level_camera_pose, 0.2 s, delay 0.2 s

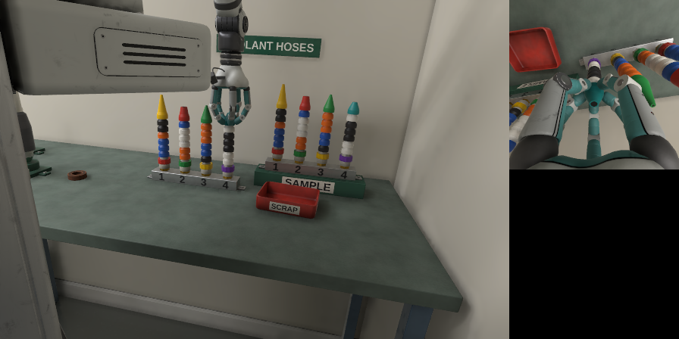R -64 158 876, 0 100 0, -23 0 97, 26, tips 0 -21 145, 20 -6 147, 12 17 146, -13 16 146, -20 -6 146. Base. Camera 1231, 2 33 94, 100 -6 0
R484539469500600500477500597026t500500500i500500500m500500500r500500500l500500500 B500500500

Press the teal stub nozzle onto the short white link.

R484539469500600500477500597043t500491499i509498499m506508499r495508499l491498499
